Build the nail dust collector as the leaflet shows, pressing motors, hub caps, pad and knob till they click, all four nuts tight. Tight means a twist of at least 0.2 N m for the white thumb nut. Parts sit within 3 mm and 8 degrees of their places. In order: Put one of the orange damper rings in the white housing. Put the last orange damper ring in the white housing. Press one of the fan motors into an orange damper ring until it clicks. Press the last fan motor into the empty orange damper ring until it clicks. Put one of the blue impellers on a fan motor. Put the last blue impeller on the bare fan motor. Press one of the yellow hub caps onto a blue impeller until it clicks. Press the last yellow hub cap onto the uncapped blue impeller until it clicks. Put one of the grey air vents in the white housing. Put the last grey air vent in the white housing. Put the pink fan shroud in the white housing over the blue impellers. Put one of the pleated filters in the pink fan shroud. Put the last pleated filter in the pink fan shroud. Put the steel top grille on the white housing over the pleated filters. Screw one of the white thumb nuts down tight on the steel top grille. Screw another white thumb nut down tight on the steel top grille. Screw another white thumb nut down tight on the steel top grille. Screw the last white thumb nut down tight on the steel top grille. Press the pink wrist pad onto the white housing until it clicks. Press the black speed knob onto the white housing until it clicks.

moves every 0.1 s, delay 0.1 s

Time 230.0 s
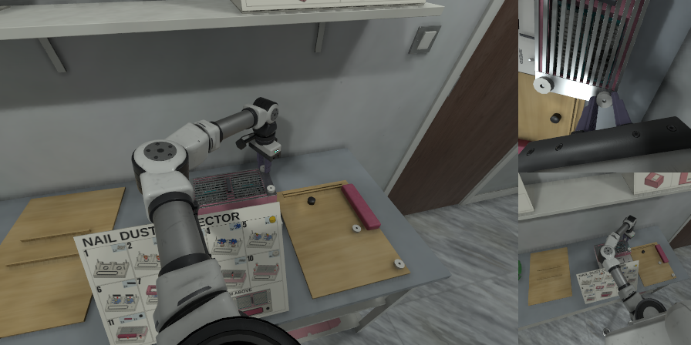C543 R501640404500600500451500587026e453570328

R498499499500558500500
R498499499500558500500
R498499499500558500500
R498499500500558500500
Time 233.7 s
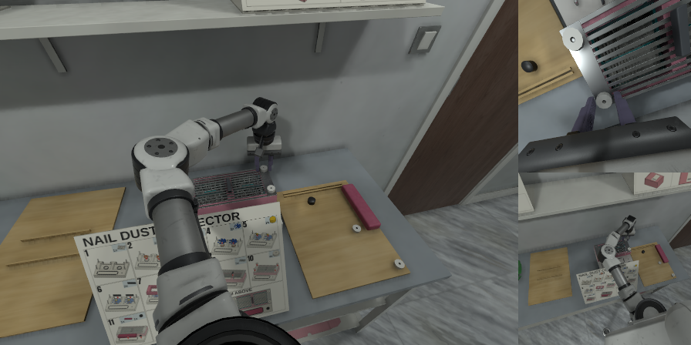C543 R501640404500600500403500475034e454566328

R500500500500442501500
R500500500500442500500e500498500
R500500500500442500500
R500500500500442500500
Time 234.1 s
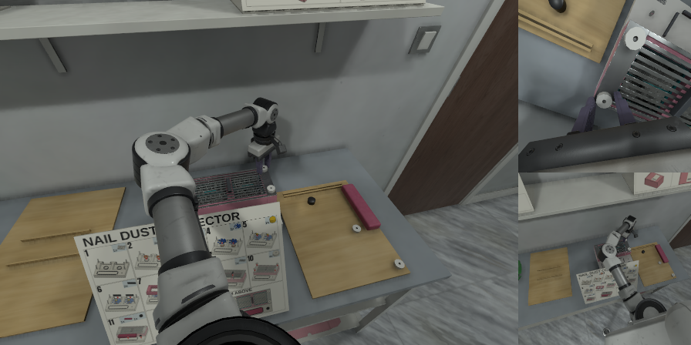C543 R501640404500600500454500411034e454565328

R500500500500444500500
R500499500500455500500
R500500499499469500500
R500500499499482500500
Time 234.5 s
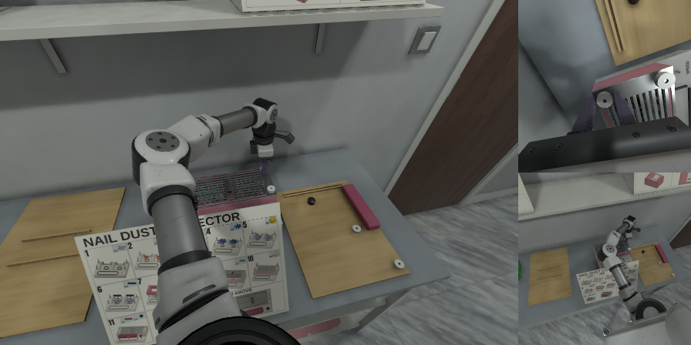C543 R501640404500600500518500402034e455564328

R500500500500490500500
hold
R500500500500499500500
hold
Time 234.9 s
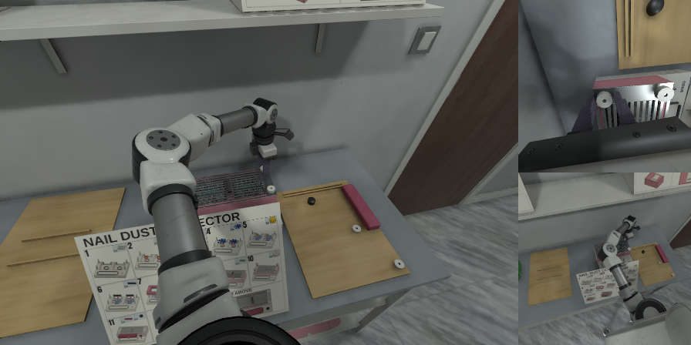C543 R501640404500600500536500407034e455563328

R500500500500500500481
hold
R500500500
hold
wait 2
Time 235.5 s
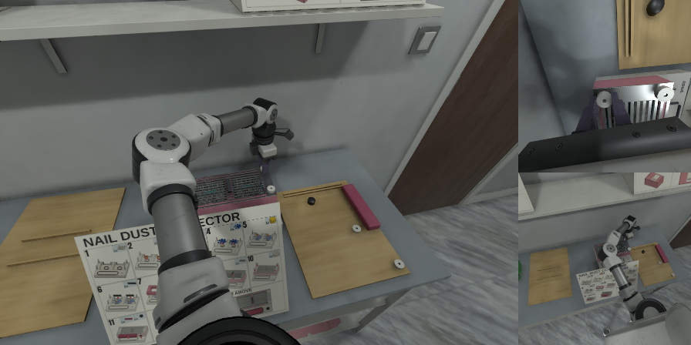C543 R501640404500600500536500407024e455563328

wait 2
R500500500500523500500
R500500500500546500500
R500500500500557500500
R500500500500558500500
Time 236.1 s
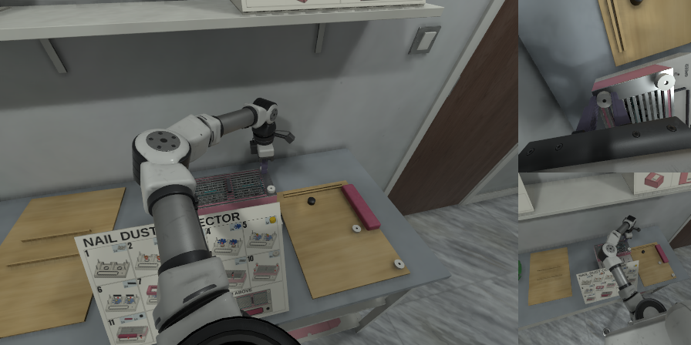C543 R501640404500600500505500400024e455564328

R500500499500558500500
R500500499500558499500
R500500499500558499500
R500500499500558499500
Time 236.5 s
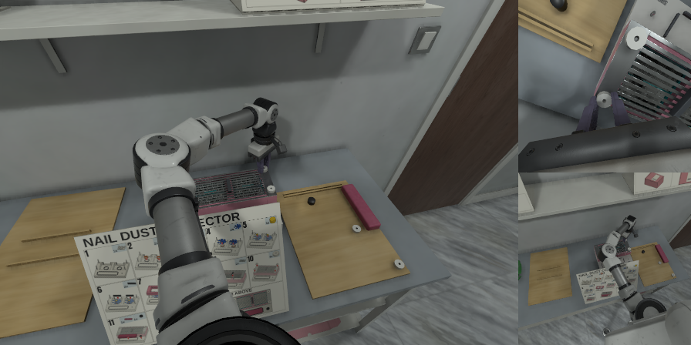C543 R501640404500600500430500429024e454566328

R500500499500558499500
R500500498500559499500
R499500498500559499500
R499500498499558499500
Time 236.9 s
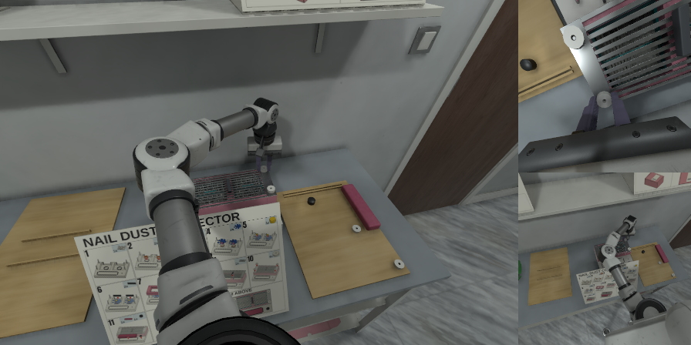C543 R501640404500600500401499515024e454568328

R499500498499558499500
R499500498499558499500
R499500499499558500500
R498500499499558500500
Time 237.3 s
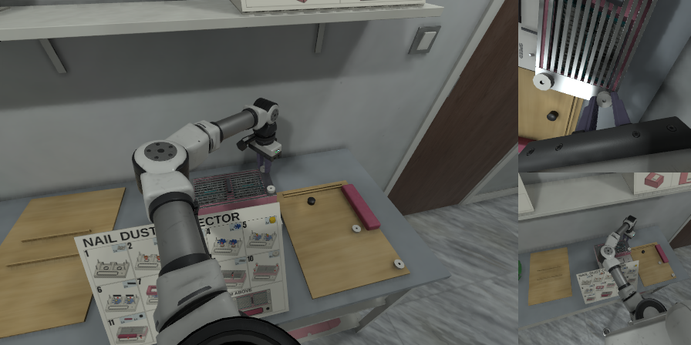C543 R501640404500600501445499584024e453570328

R498500499499558500500
R498500499499558500500
R498500500499558500500
R498500500499558500500
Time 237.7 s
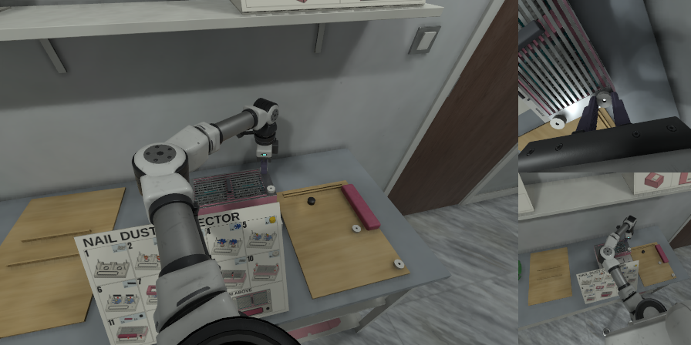C543 R502640404500600500525500597024e453571328

R498500500500558500500
R498500500500558500500
R498500501500558500500
R498500501500556500500
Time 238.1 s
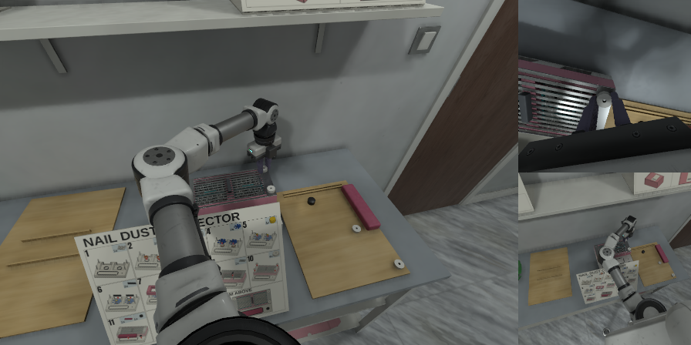C543 R501640403500600500589500546024e453572328

R499500501500544500500
R499500501500531500500
R499500501500518500500
R499500501500510500510
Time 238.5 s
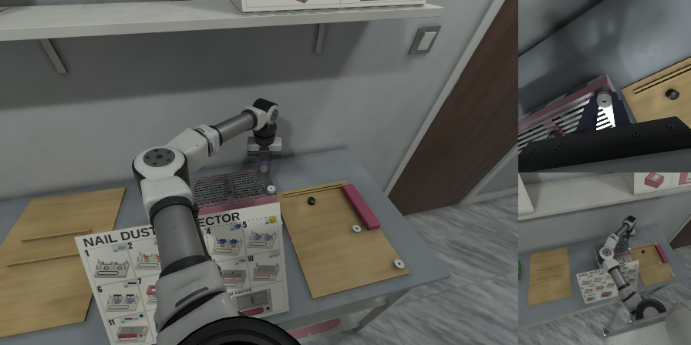C543 R501640403500600500600500494024e453573328

R499500501500504500509
hold
R499500501500500500500
hold
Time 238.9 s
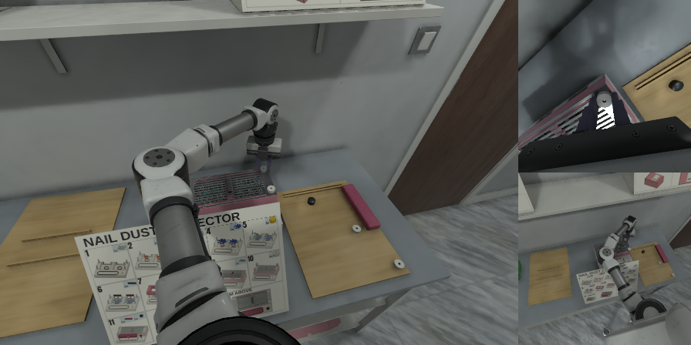C543 R501640403500600500599500484034e453573328

hold
R501500500500496500500
R501500500500477500500
R500500500500455500500
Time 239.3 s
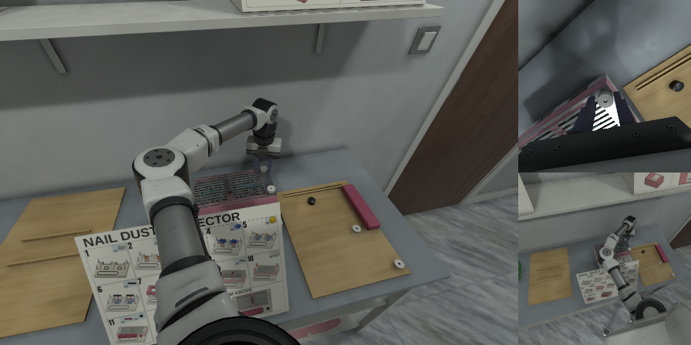C543 R501640404500600500599500486033e453573328

R500500500500444500500
R500500500500442500500
R500500500500442500500
R500500500500442500500
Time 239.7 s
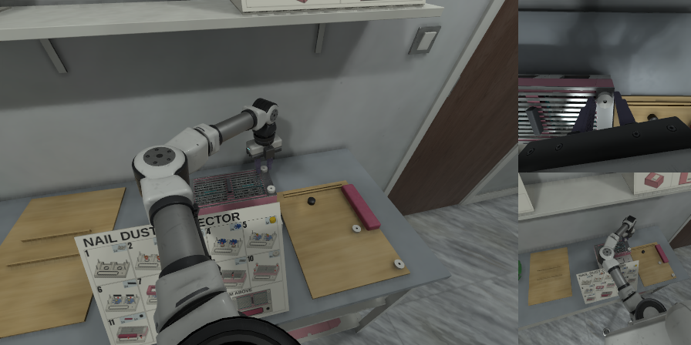C543 R501640404500600500578500563033e453572328

R500500500500442500500
R500500500500442500500
R500500500500442500500
R500500500499442500500
